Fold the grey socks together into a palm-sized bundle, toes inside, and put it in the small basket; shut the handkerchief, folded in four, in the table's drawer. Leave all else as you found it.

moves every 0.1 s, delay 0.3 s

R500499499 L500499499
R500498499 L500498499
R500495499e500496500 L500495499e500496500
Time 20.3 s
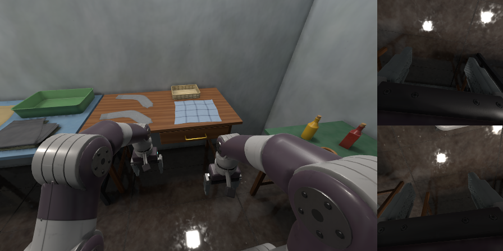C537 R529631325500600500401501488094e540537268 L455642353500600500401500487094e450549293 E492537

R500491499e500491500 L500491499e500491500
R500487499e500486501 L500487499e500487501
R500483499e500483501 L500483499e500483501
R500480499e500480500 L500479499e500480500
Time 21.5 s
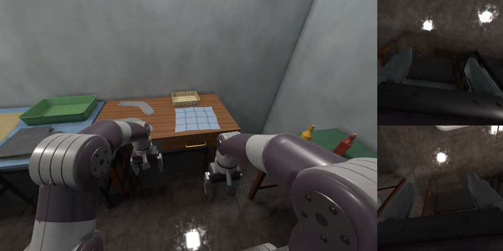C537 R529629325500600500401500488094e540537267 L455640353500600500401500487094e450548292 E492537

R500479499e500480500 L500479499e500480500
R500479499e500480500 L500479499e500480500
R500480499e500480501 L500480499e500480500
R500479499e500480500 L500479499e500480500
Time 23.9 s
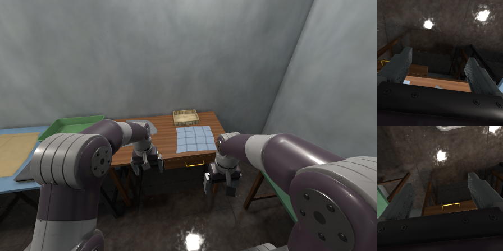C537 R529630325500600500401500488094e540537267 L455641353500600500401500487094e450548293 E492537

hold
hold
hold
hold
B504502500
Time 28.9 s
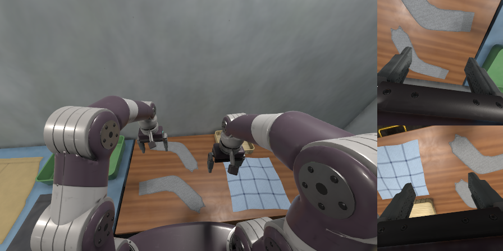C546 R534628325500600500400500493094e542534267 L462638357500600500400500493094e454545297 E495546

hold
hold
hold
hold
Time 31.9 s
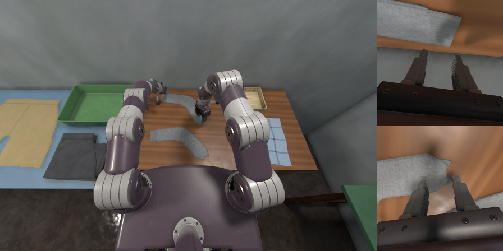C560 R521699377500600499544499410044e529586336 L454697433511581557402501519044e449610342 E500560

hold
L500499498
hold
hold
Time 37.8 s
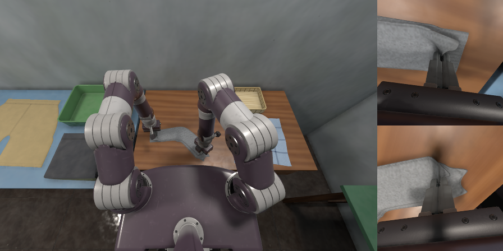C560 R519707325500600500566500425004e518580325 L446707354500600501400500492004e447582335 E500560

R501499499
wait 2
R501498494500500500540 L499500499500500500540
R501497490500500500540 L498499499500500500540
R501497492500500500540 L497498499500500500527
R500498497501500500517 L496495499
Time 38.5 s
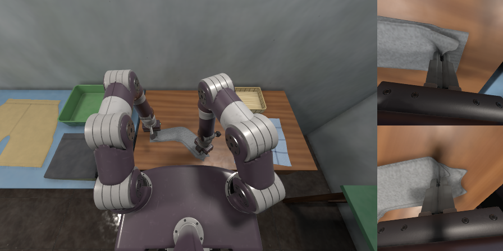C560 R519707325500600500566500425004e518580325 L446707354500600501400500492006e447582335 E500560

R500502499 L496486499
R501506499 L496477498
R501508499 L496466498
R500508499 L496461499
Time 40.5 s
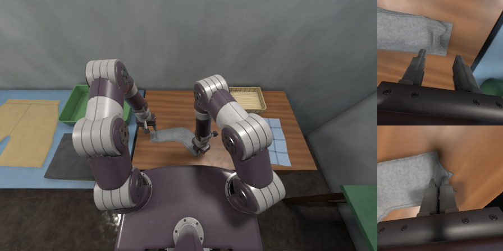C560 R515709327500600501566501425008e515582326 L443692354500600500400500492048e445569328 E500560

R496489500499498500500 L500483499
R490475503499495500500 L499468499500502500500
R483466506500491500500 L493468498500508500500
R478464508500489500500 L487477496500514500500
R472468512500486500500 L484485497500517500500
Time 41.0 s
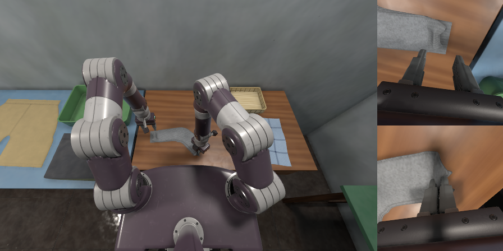C560 R514706327500600500568500426007e515580324 L442687354500600501400500493048e445566326 E500560

R467474514500483500500 L484492498499518501500
R464479516499482500500 L485495498499518501500
R464483515499482500500 L485496498500517500500
R464490514500482500500 L485496497500517500500
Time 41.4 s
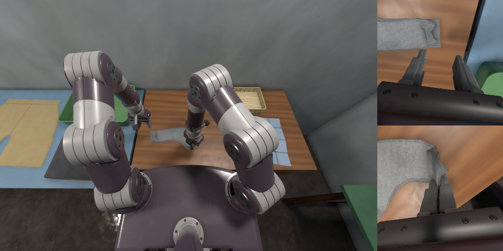C560 R503692333500600501580501440007e512567318 L437678353500600501401500514048e442559321 E500560

R464499515500482501500 L485496497500517501500
R465509515500482501500 L485496497500517501500
R465516515500482501500 L485496498500517500500
R466520515500483501500 L485496498500517500500
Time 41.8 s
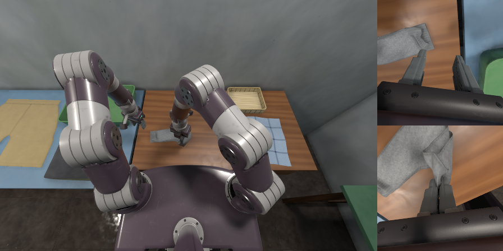C560 R489686339501600500592499461007e506565314 L431677353501600500407500537048e438558320 E500560

R467521514501484501500 L485496497500517501500
R472521511501486501500 L485496497500517501500
R479521509501489501500 L486496497500518500500
R485520507501492501500 L486496497500518500500
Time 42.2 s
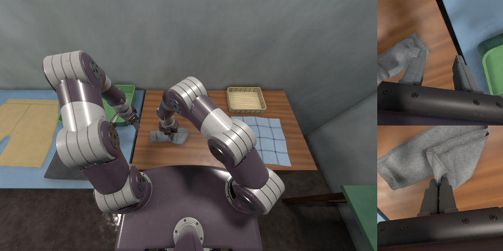C560 R472693347501600499600499491007e498576317 L423675352500600500422500562048e434557318 E500560

R489517505501494501500 L485496497500517501500
R494509502 L485496497500517501500
R499503500500499501500 L486496497500517500500
L487496497500515500500
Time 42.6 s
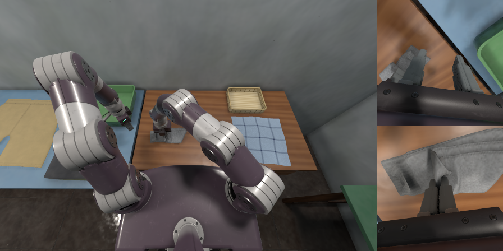C560 R463702351501600500600499506007e493589318 L416674351501600500442500581048e431557317 E500560

L489497498500512501500
L494498499500507501500
hold
hold
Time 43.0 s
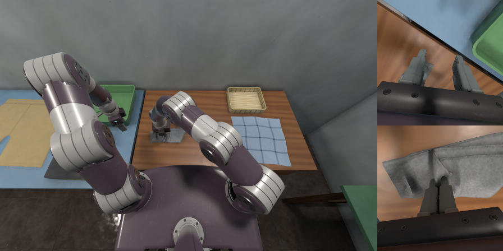C560 R462704351500600500600500508007e492592319 L410673350501600500463500593048e427557315 E500560

L501499499500500500500
hold
hold
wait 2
L502498499
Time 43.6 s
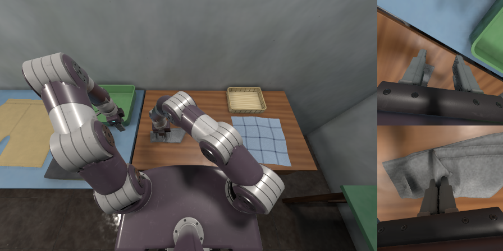C560 R462704351500600500600500508007e492592319 L409673350500600500467500594048e426557315 E500560

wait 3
R499498499500500500527
R497498499
R490499498
R484499497
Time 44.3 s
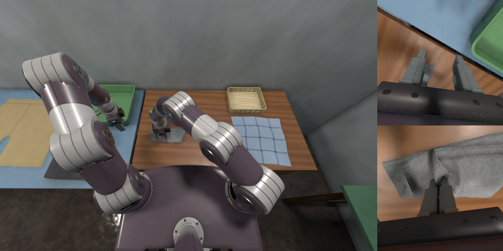C560 R462704351500600500600500508007e492592319 L409673350500600500467500594048e426557315 E500560

R481492497
R483483497
R499472498
R518466500
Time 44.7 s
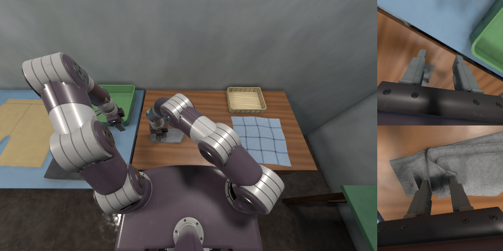C560 R458704351501600500600499508034e490594318 L409673350500600500467500594048e426557315 E500560

R536477500
R550492500500500500500
R555499501
R555500500
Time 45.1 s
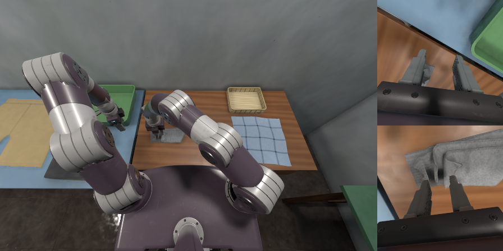C560 R457693351500600500600500508034e492586316 L409673350500600500467500594048e427557315 E500560

R550501499
R542501499
R525500499
hold
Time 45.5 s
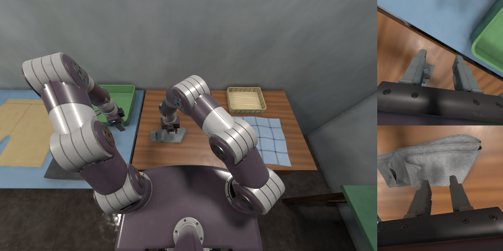C560 R478692351499600500600501508034e502576319 L409673350500600500467500594048e426557315 E500560

R502500499
hold
hold
hold
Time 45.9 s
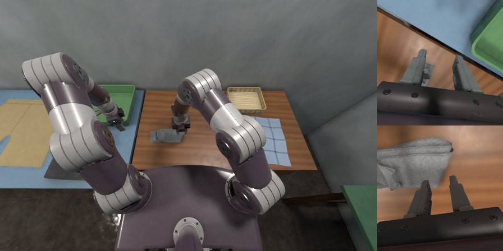C560 R489692350500600500600500508034e507573321 L409673350500600500467500594048e426557315 E500560

R502499500
R502499500
hold
hold
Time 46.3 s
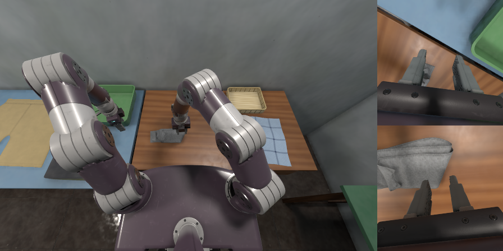C560 R490692350500600500600500508034e508574321 L409673350500600500467500594048e426557315 E500560

R499510498500505500526
R498519498500510500500
R499515498500507500500
R500508499
R501513499
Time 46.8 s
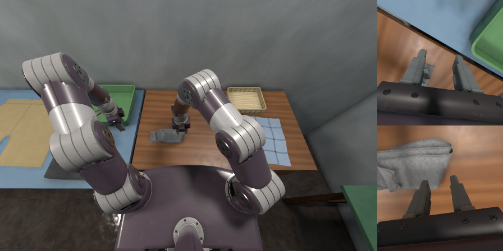C560 R490694351500600500600500505052e507575322 L409673350500600500467500594048e426557315 E500560

R501521499
R501521499
R501516499
R501512499
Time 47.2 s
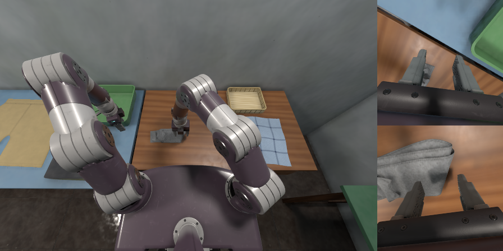C560 R489700350500600500600500499060e506581324 L409673350500600500467500594048e426557315 E500560

R500508499
R501505499
hold
hold
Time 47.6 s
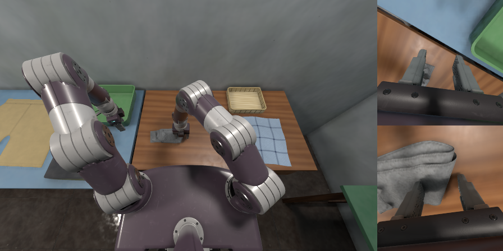C560 R489708350500600500600500499060e505587325 L409673350500600500467500594048e426557315 E500560

R495503499500500499460
R489502499500501499460
R489502498500500499460
R494502497500500499490
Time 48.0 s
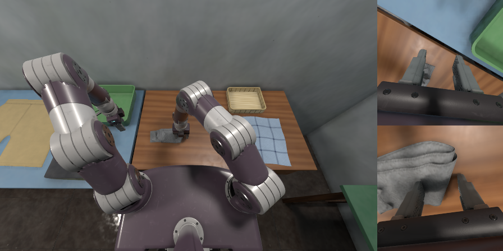C560 R489708351499600500600501499060e505588326 L408673351500600500467500594048e426557316 E500560

R498501498500500499491
R500501498500500499491
R500501498499500499494
R501501498499500500495
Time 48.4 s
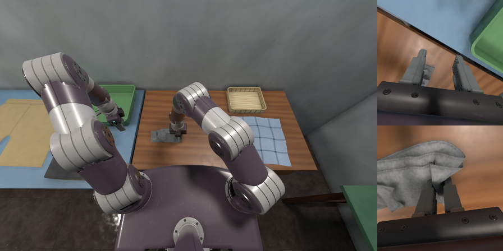C560 R484708351499600501600501499018e502588324 L409673350500600500467500594048e426557315 E500560

hold
hold
hold
hold
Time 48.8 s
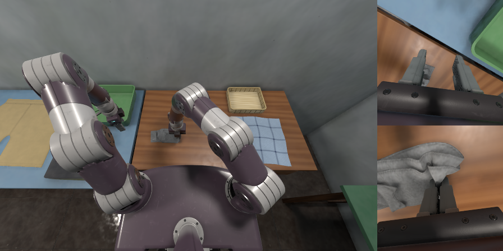C560 R484708351500600500600500499008e502588324 L409673350500600500467500594048e426557315 E500560

R497490498
R493479498
R487472499
R481469499
R475470499
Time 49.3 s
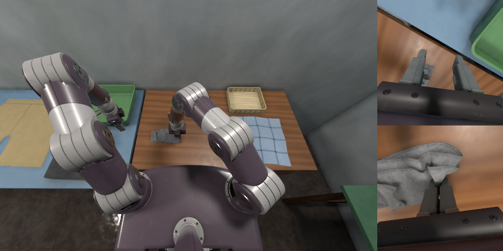C560 R484708351500600500600500499008e502587324 L409673350500600500467500594048e426557315 E500560

R471475499
R467484499
R465494498
R467504498
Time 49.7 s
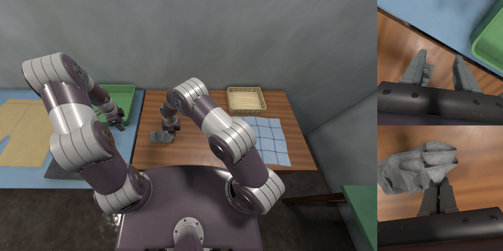C560 R475694351500600500600500499008e500579319 L409672350500600500467500594048e426557315 E500560

R469511499
R474516499
R479518499
R486517499
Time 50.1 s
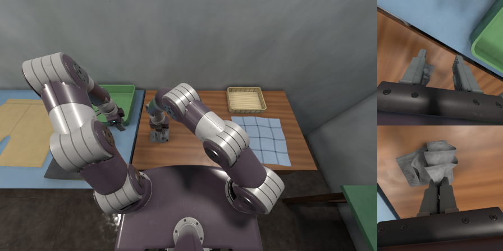C560 R460691351500600500600500499008e493583316 L409673350500600500467500594048e426557315 E500560

R491515499
R496509499
hold
hold
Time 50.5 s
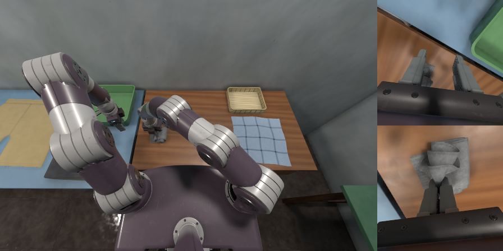C560 R451698351501600500600499499008e488594315 L409673350500600500467500594048e427557315 E500560

hold
hold
R500499500500500500532
R497499500
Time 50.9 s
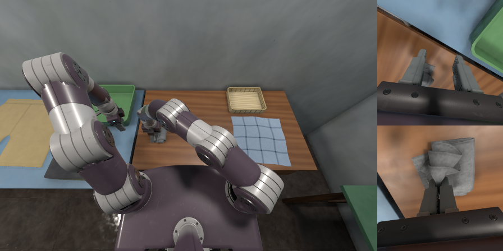C560 R449701351500600500600500499008e487597315 L409673350500600500467500594048e427557315 E500560

R491498499
R486494498
R490480498
R497466499500504500500
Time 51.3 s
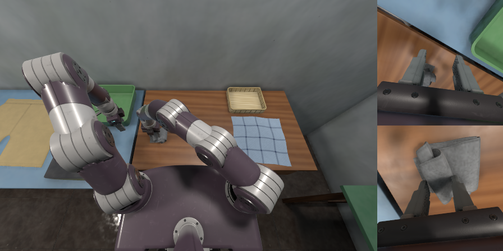C560 R448701351500600500600500499040e487597315 L409673350500600500467500594048e426557315 E500560

R504470499500516500500
R508482499500529500500
R510492499500534500500
R509496499500535500500
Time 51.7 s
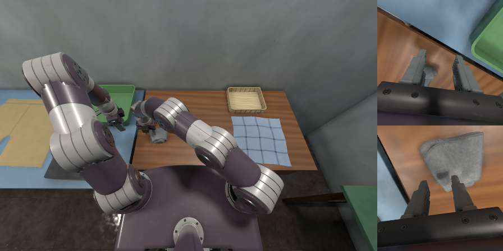C560 R444693351500600500600500496040e486593314 L409673350500600500467500594048e427557315 E500560

R509498499500536500500
R509499499500536499500
R509499499499535499500
R509499500500535500500
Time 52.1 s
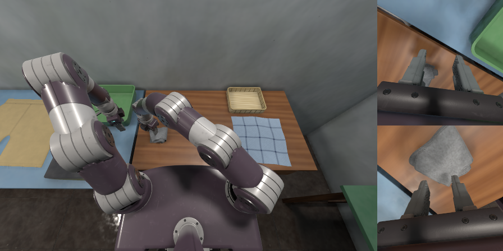C560 R448688351500600500583501445040e488587314 L409673350500600500467500594048e427557315 E500560

R509499500500535500500
R509499499500535500500
R508499499500532500500
R507499499500526500500
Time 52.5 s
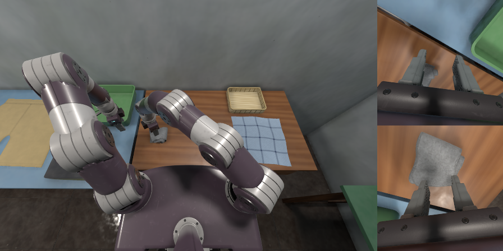C560 R451688351500600500549500413040e490585314 L409673350500600500467500594048e427557315 E500560

R505499499500515500500
R502499499500505500500
hold
hold
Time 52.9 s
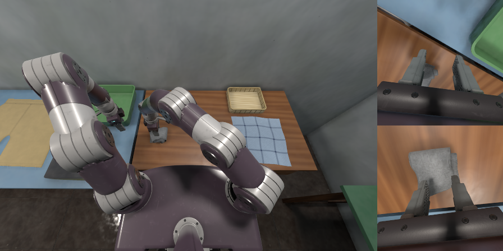C560 R454688351500600500501500400040e491584315 L409673350500600500467500594048e426557315 E500560

hold
R501502501500500500540
R501506502500500500540
R501511504500500500540
R501516505500500500518
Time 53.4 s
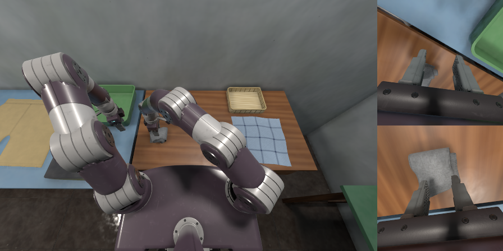C560 R454688351500600500499500400040e491583315 L409673350500600500467500594048e426557315 E500560

R501525503
R501532501
R501530499
R500525499
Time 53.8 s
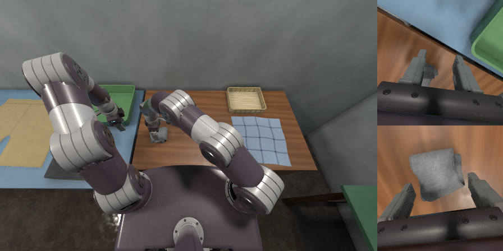C560 R454693353500600500499500400094e491589316 L409673350500600500467500594048e426557315 E500560

R500519499
R501514499
R501507499
hold
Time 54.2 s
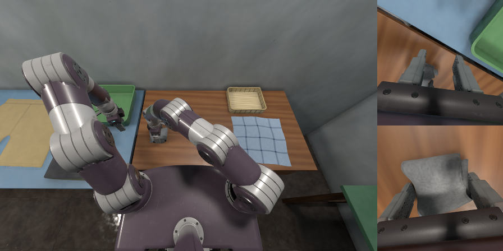C560 R454706353500600500499500400094e489600318 L409673350500600500467500594048e427557315 E500560

hold
hold
R501503498500500500490
R501503498500500500490
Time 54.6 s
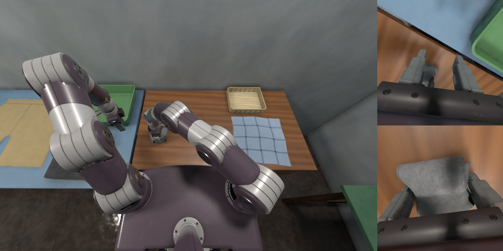C560 R454709354500600500499500400094e489603318 L409673350500600500467500594048e426557316 E500560

R501503498500500500490
R501503498500500500490
R502503498500500500490
R502503499500500500490
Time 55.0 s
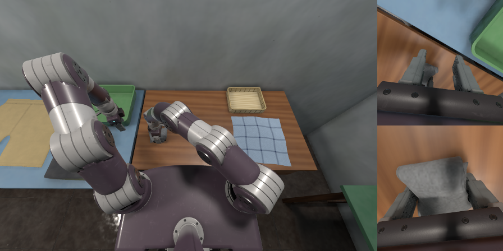C560 R454709354500600500499500400076e489603318 L409673351500600500467500594048e426557316 E500560

R502503499500500500490
R502503498500500500490
R502503498501500500490
R502503498501500500490
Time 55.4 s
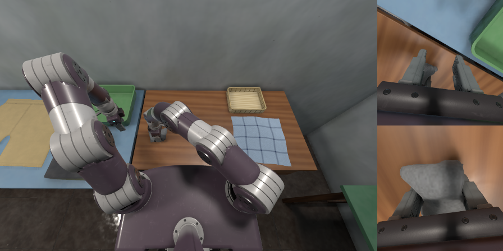C560 R454709354500600500499500400057e489603318 L409673351500600500467500594048e426557316 E500560

R502503499500500500490
R502503499500499500490
R502503499500499500490
R502503499500500500490
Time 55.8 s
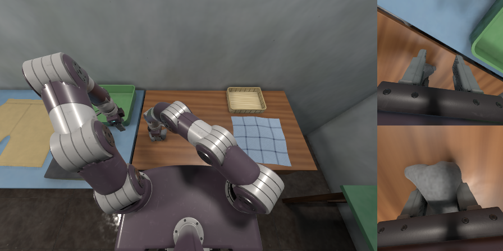C560 R454709353500600500498500400040e489603318 L409673351500600500467500594048e426557316 E500560

R502503499500500500490
R502503499501500500490
R502504499501500500490
hold
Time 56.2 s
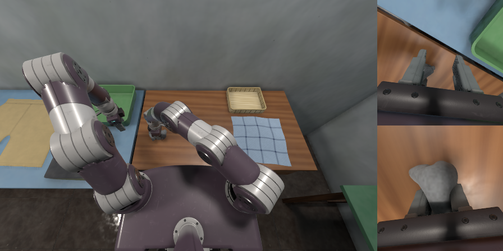C560 R454709354500600500499500400028e489603318 L409673351500600500467500594048e426557316 E500560

R502503498
hold
hold
R502503498500500500490
hold
